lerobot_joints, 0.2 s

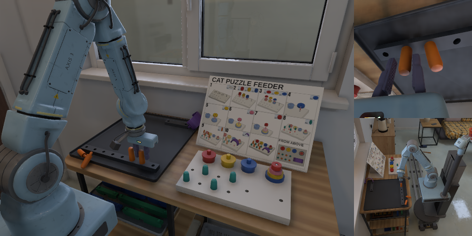R joints 5 30 -2 138 1 14 -14, 401 -41 56, 0 -1 -100, 0 100 -1, 30. Torso joints 493. Base. Camera -156 -474 532, 81 39 -44, 42 -91 -3
{"j1.pos": 4.6, "j2.pos": 30.1, "j3.pos": -2.4, "j4.pos": 137.6, "j5.pos": 0.5, "j6.pos": 14.2, "j7.pos": -14.0, "grip.pos": 42, "t1.pos": 493.3, "forward.pos": 0.0, "left.pos": 0.0, "turn_left.pos": 0.0}

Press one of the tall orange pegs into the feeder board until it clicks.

{"j1.pos": 5.0, "j2.pos": 30.2, "j3.pos": -2.4, "j4.pos": 137.7, "j5.pos": 0.5, "j6.pos": 13.9, "j7.pos": -14.1, "grip.pos": 42, "t1.pos": 493.3, "forward.pos": 0.1, "left.pos": -0.1, "turn_left.pos": 0.0}
